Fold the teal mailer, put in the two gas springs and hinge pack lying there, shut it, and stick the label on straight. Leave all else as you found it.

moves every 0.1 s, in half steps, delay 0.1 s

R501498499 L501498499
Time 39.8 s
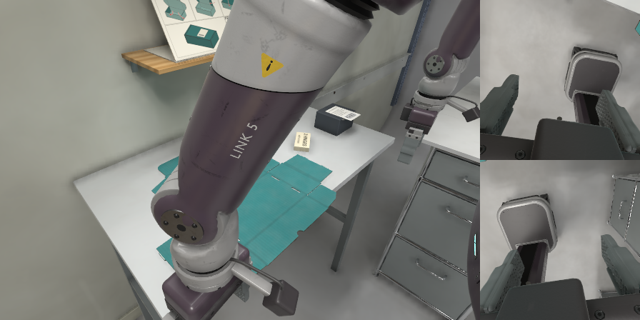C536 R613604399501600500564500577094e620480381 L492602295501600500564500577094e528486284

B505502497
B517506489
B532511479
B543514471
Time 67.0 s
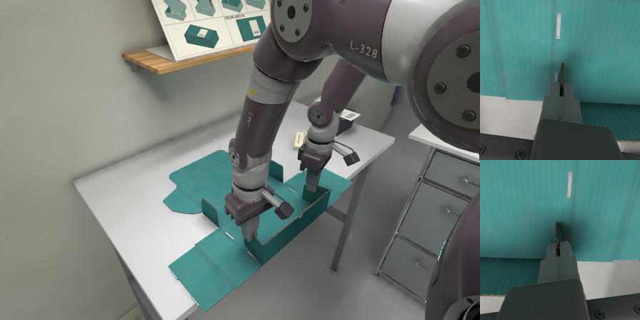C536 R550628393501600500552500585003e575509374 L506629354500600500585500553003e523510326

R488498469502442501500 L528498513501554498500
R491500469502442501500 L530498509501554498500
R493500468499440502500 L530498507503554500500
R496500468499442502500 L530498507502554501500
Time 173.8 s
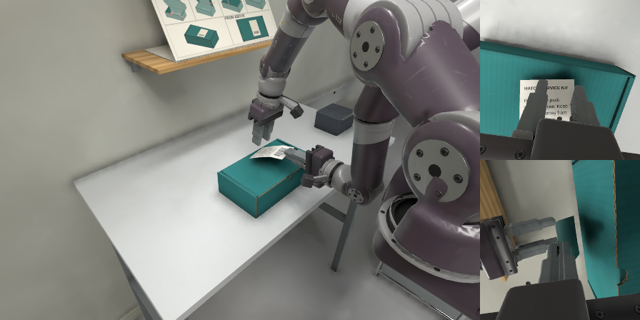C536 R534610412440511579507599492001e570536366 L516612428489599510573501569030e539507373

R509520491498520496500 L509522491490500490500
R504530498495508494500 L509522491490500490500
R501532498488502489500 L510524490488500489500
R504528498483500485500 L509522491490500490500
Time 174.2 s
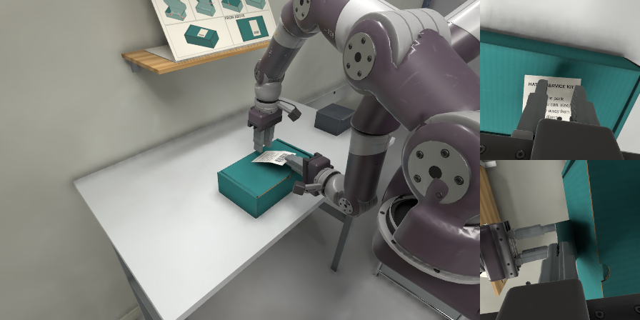C536 R535615411450514585510599489001e568538360 L518617427497600502573500569030e537512375

R502514497487500488500 L506512495495500494500
R500502497 L505504496
hold
hold
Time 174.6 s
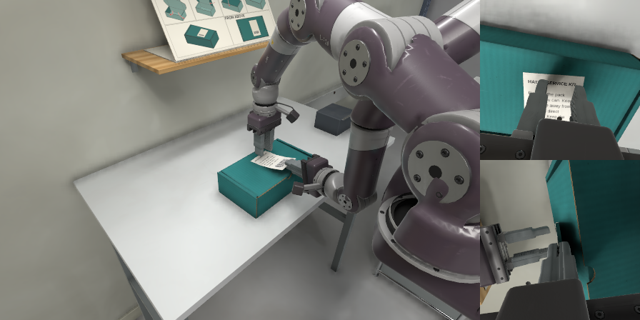C536 R535618410451524584517597482001e568536361 L519619426501600499573500569030e536516376

hold
hold
hold
R496496502500500497507
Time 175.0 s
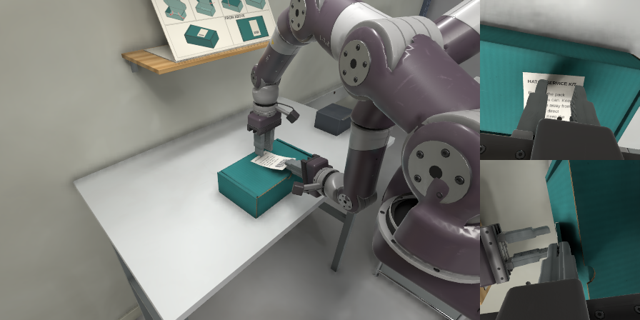C536 R535618411451524584517597482001e568536361 L519619426501600499573500569030e536516376

R494494505499498492500
R490494507497498490500
R504500498500500503500 L501498498
hold
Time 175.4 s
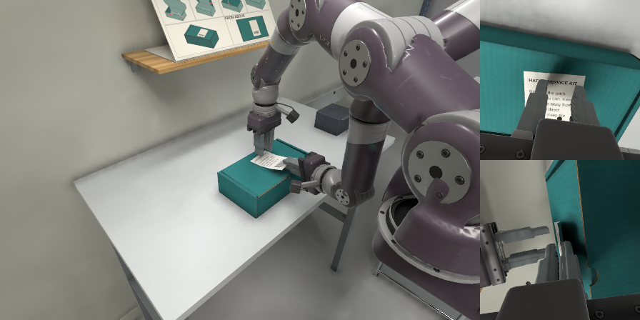C536 R534618412452527583522596481006e568534362 L519619426501600499573500569030e536516376

hold
R509502494502500504500 L501496498
R509502494
hold
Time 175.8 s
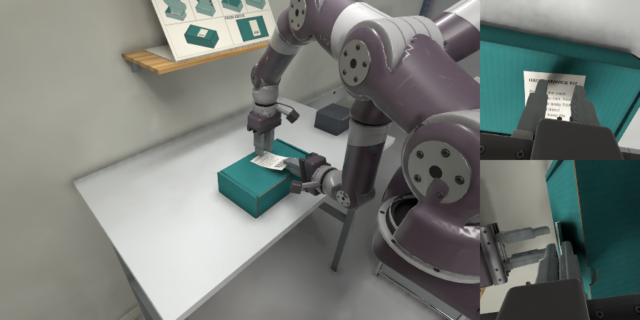C536 R535618411451525584520596482006e568535362 L519619426501600499573500569030e536516376

R501498498
R501498498500498500500
R500498500498486503500
R502498501498472506500
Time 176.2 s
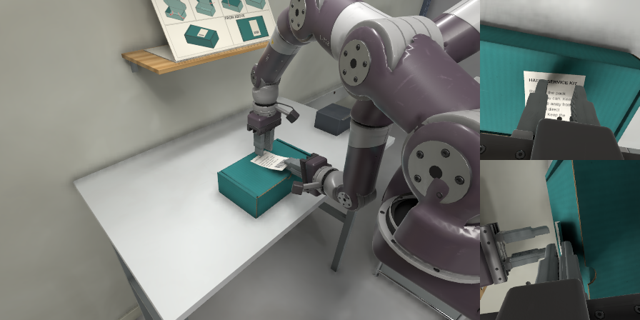C536 R535618411450525583519597482006e568535362 L519619426501600499573500569030e536516376

R502498504497464508500
R501500506495464506500
R499500504497472508500
R498500503500482507500
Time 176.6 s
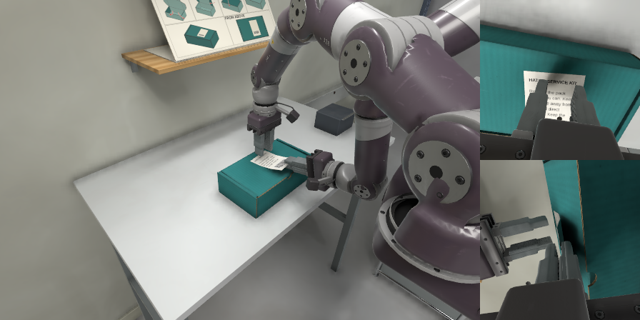C536 R535618412431525568519597484006e570536370 L519619426501600499573500569030e536516376

R499500502499490504500
hold
hold
R501496498502500501494
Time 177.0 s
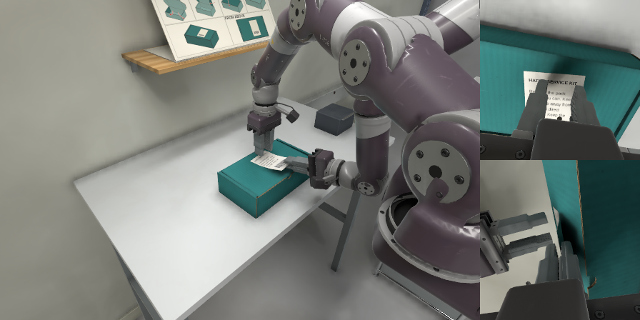C536 R534619412426523563517597484006e572537375 L519619426501600499573500569030e536516376

hold
hold
hold
hold
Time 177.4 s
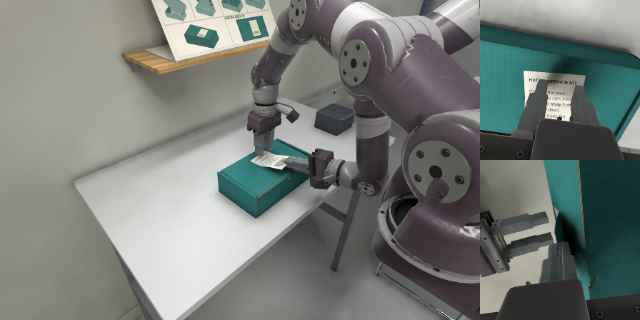C536 R534618412426522563517597485000e572537375 L519619426501600499573500569030e536516376

hold
R500486500508500506500 L496482505507500508500
R497474500513500512500 L493468510517500515500
R497468500517500517500 L492458511520500517500
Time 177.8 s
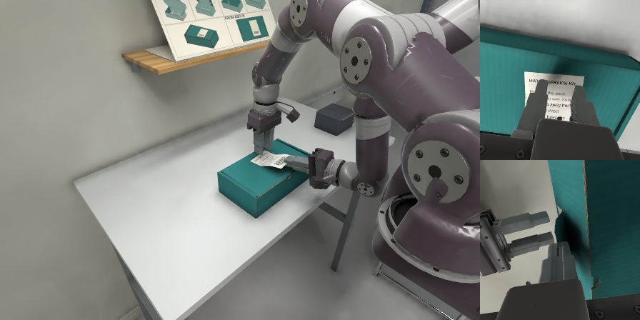C536 R534617413425518564514598488000e572538375 L518617427498600502573500569030e536515376

R498468499517502517500 L493460510517500517500
R501480498510512510500 L495474506512500511500
R501494498502520501500 L499490502
R500500497
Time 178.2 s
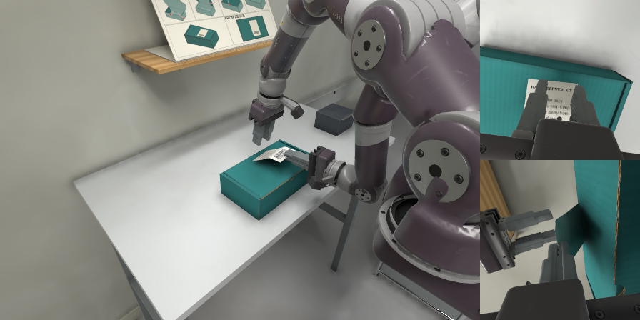C536 R534612413429507571505600496000e571540371 L517611429488598513573500569030e539506373

R500500497498506499500
R501498498500502500500
R503498500
hold
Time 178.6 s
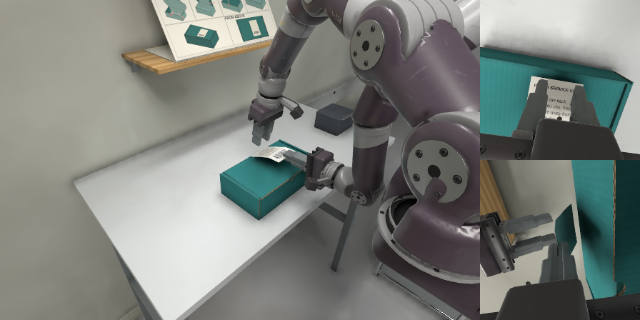C536 R533612413431507572505600495000e571540370 L516611429488598513573500569030e539506373

hold
hold
L503498500
hold
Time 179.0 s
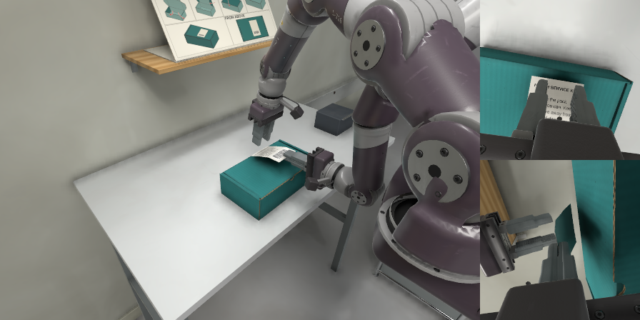C536 R533612413431507572505600495000e571540370 L516611429488598513573500569030e539506373

hold
hold
R509502491500502500500
R515506486498502499500 L502500497
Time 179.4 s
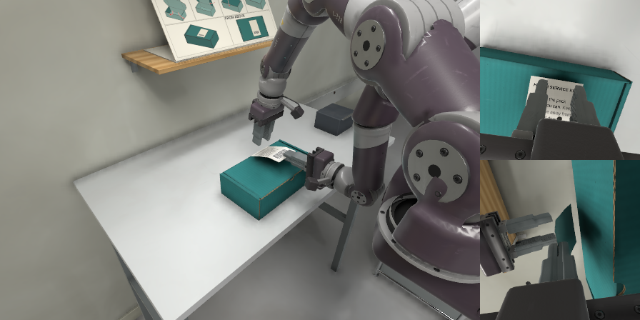C536 R534612413432507573505600495000e571540370 L517611429488598513573500569030e539506373

R514514488493502492500 L510514490492500494500
R506520495487502488500 L516530485485500487500
R502524497483500485500 L519538481482500484500
R501520498483500485500 L519536481483500485500
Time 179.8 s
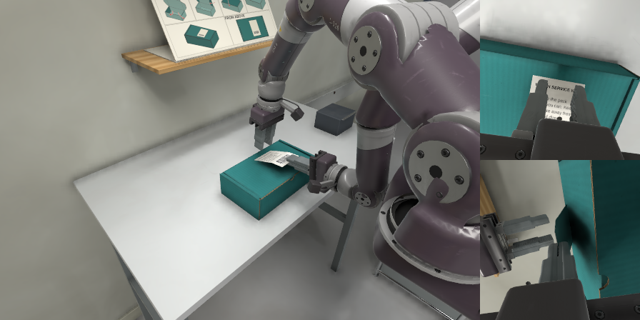C536 R536616411433516573511599489000e571539368 L519615427494600506573500569030e538510374

R504510498490500490500 L513522485490500490500
R502502497 L508508493
hold
hold
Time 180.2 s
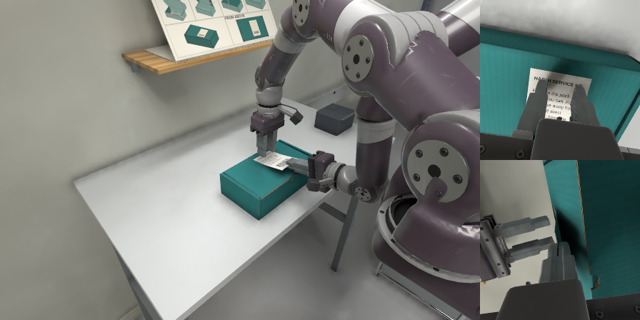C536 R536618411434524571517597483000e571536368 L521619425500600500573500569030e537515376

L501506498
L501514498
L500520497
R501498498498500499510 L501518498
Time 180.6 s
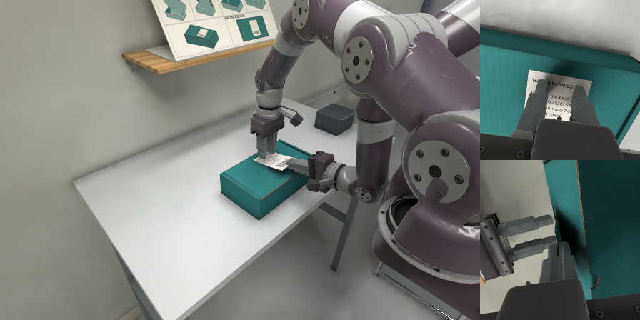C536 R536618411434524571517597483000e571536368 L521621425500600500573500569030e537516377

R501496498497500498509 L501510498
R502494497492500494500
R508492493485498487500 L501502498
R517492487480494480500
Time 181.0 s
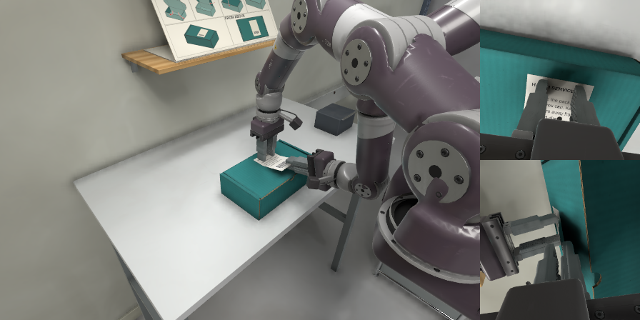C536 R536617410435531569522595477008e571531369 L520623425500600500573500569030e537518377

R519492484477492478500
R524490488477494478500 L505500494
R542476511480500480500 L524488473
R561462535483504483507 L543480455
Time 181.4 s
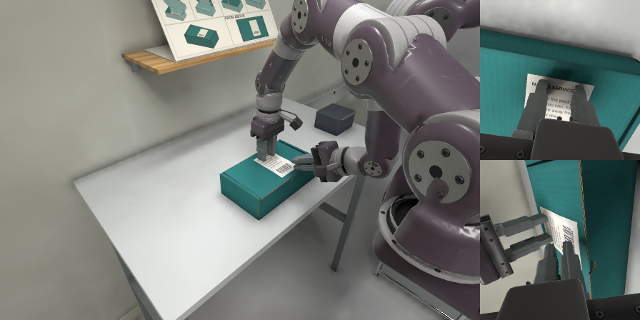C536 R542615409439551560537586464008e575516373 L522623423500600500573500569030e537515376

R573456549485506487500 L540492462
R575460553488506489524 L527514473
R571466559491504491500 L532504466
R566472566495502494525 L543486452
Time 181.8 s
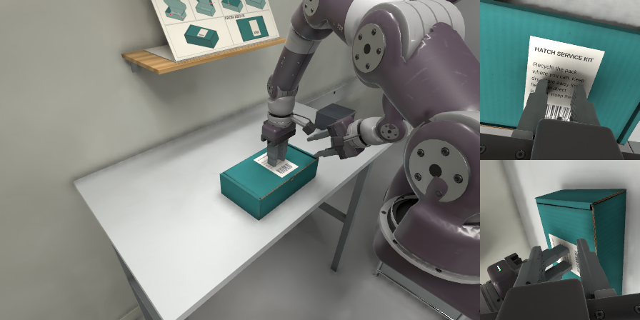C536 R555608418445561557542579456039e584505383 L528623417500600500573500569030e540511375

R566474568 L538494458
R568476567500502497525 L522516474
R568476567 L510518490
R562478565498500499500 L502508497
